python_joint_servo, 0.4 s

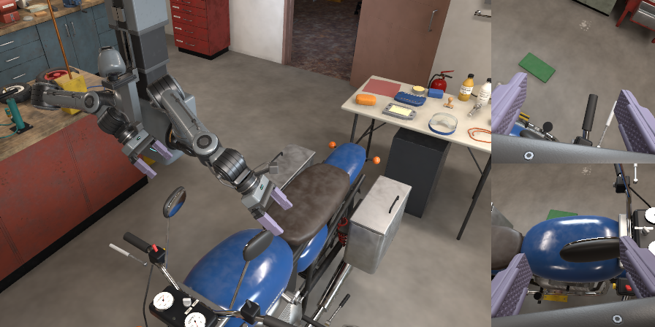R joints 123 -4 -79 90 -41 26 -68, 281 312 635, -17 74 -65, 97 22 0, 94. L joints 153 5 116 89 -14 42 37, 288 780 657, -19 68 -71, 96 28 0, 94. Torso joints 527. Base. Camera 1004 1169 1466, -65 -46 -61, -57 82 -1
right.servo_j([2.143, -0.077, -1.386, 1.569, -0.711, 0.453, -1.184])
right.gripper.move(0.094)
left.servo_j([2.671, 0.092, 2.016, 1.555, -0.251, 0.730, 0.652])
left.gripper.move(0.094)
torso.move(0.527)
base.move(0.000, 0.000, 0.000)

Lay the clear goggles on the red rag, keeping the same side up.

base.move(-0.018, 0.008, 0.011)
